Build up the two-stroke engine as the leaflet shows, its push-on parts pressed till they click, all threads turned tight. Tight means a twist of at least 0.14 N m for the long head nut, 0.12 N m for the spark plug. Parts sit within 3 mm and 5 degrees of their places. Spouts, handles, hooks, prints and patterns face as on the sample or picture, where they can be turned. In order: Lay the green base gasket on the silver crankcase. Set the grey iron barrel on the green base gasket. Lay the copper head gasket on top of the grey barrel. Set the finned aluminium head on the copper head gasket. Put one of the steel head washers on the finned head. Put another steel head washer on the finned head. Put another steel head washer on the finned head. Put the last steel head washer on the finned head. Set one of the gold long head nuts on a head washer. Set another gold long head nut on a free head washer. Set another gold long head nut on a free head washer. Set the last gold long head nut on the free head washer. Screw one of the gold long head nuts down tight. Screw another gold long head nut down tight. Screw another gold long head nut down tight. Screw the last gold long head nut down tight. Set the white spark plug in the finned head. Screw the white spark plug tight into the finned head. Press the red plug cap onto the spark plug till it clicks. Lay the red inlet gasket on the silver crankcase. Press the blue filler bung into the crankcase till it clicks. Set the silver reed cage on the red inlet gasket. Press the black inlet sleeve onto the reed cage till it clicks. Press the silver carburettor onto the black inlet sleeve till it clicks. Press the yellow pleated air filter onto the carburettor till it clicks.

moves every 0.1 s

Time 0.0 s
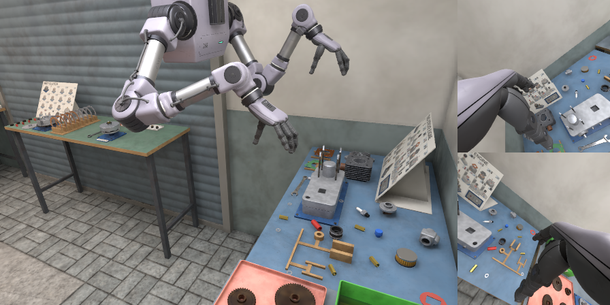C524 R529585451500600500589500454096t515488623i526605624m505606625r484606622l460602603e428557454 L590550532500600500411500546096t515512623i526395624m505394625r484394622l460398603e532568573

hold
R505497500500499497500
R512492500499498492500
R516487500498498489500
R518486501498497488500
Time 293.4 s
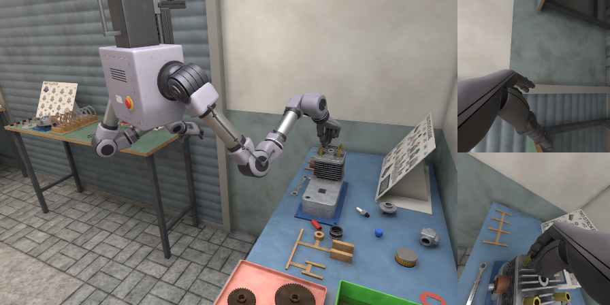C524 R593624534500600501582499558000t511540622i521558626m505545621r488542556l472540550e515615480 L442647623476574563410508457096t515512623i526395624m505394625r484394622l460398603e355620553

R500500501500510500500
hold
hold
Rt516536479i498474487m500491493
R500499502t506513496i499491497m500497498
Rt500499500i500501500m500501500
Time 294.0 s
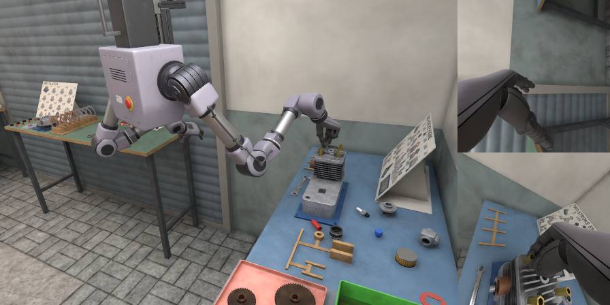C524 R593624534500600501586499551000t510539623i521559627m505545621r488542556l472540550e514616482 L442647623477574563410508457096t515512623i526395624m505394625r484394622l460398603e355620553

hold
Rt501499500m500501500
Ri500500499m500501500
Rt501498499i500502499m500503500
Rt502495500i500505499m500511502r500499503l500499503
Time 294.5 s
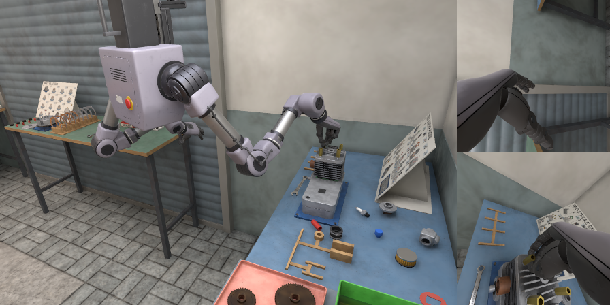C524 R593624534500600501586499550005t511536623i522562626m505548621r488542556l472540550e514616482 L442647623477574563410508457096t515512623i526395624m505394625r484394622l460398603e355620553

Rt503494501i501506499m500518503r500499505l501498505
Rt503495501i500503499m500520503r500499505l501497506
Ri500499500m500516503r500499506l500498505
Rt502499500m500503501r500499505l500499504
Rt501499501m500496501
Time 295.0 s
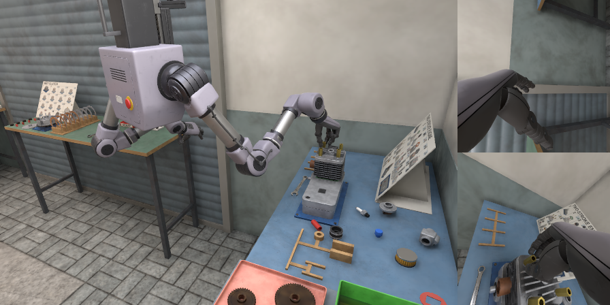C524 R593624534500600501586499550022t514530624i522564626m505569625r489540565l473537558e514616483 L441647623477574563410508457096t515512623i526395624m505394625r484394622l460398603e355620553

R500498500
R500489499500499500500r500500501
R501480497500496500500
R502481493499491500500
R503486490499487500500
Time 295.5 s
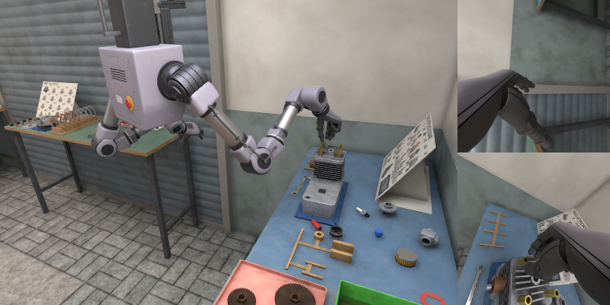C524 R594617532501600500581499558020t515529625i522564626m505564625r489540566l473537559e518614480 L442647623477574563410508457096t515512623i526395624m505394625r484394622l460398603e355620553

R504491488500484500500l500500501
R505493486500482501500
R504494486500482501500
R504494486501482500500
R504496486501482500500
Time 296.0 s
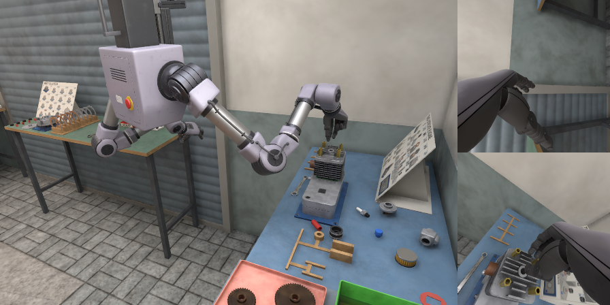C524 R596613526500600500560500580020t515529625i522564626m505564625r489540566l473537560e526605463 L442647623477574563410508457096t515512623i526395624m505394625r484394622l460398603e355620553

R504496486500482500500
R505496487500481500500
R505496487500482500500
R504498486500482500500
R504501487500482500500
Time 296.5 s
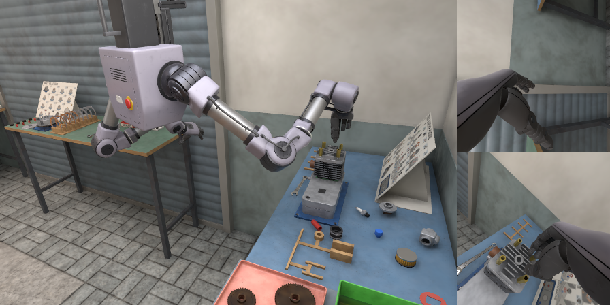C524 R598612517500600500526500597020t515529625i522564626m505564625r489540566l473537560e531596453 L442647623477574563410508457096t515512623i526395624m505394625r484394622l460398603e355620553

R504503487500482501500
R504505488500484501500
R503506489500486500500
R502507491500488500500
R502510494500491500500
